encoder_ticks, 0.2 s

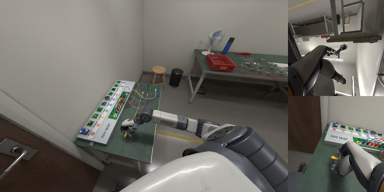R joints 17 40 -43 111 57 -53 14, 419 -73 814, -25 34 -91, 81 59 0, 1, tips 18 35 106, 19 56 108, 6 45 64, -10 43 56, -22 41 51. L joints -41 13 11 53 144 -107 56, 92 278 746, 68 -20 70, -24 85 47, 96, tips 15 12 123, 21 -106 124, 4 -106 125, -13 -107 122, -28 -104 102. Torso joints 731. Base. Head -30 44. Camera 121 -41 1445, 62 -35 -70, -50 -87 0
2239,2507,1556,3315,2699,1443,2202,1,18,35,106,19,56,108,6,45,64,-10,43,56,-22,41,51,1582,2195,2176,2655,3688,835,2689,96,15,12,123,21,-106,124,4,-106,125,-13,-107,122,-28,-104,102,731,0,0,2048,1710,2554

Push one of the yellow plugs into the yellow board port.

2247,2507,1558,3324,2689,1434,2211,0,18,39,104,19,53,106,6,45,64,-10,43,56,-21,41,52,1581,2195,2176,2655,3688,835,2689,96,15,12,123,21,-106,124,4,-106,125,-13,-107,122,-28,-104,102,731,0,0,2048,1711,2554
